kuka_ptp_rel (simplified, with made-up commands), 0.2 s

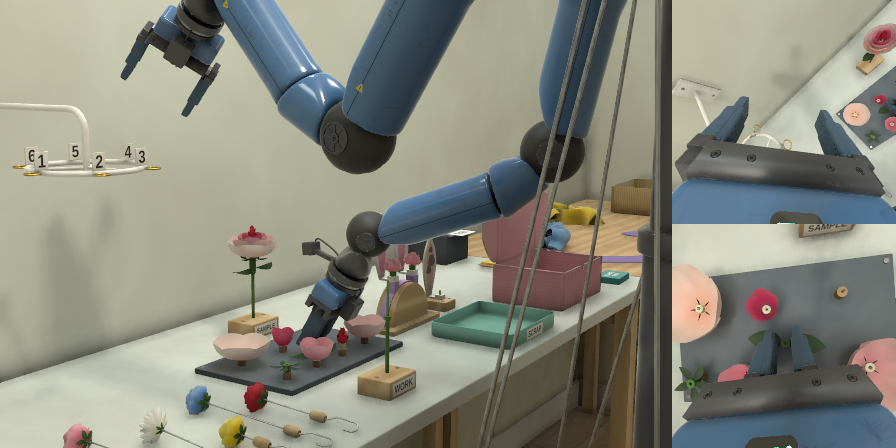R joints -17 4 66 -11 -42 -158, 525 -111 814, 50 1 -87, 3 -100 0, 23. L joints -9 24 114 2 -95 128, 648 118 1245, 68 -14 -72, -67 -52 -53, 94. Torso joints 845. Base. Camera -385 1310 1296, 51 -84 -16, -86 -52 0

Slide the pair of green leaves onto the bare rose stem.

R: GRIP(10.4)
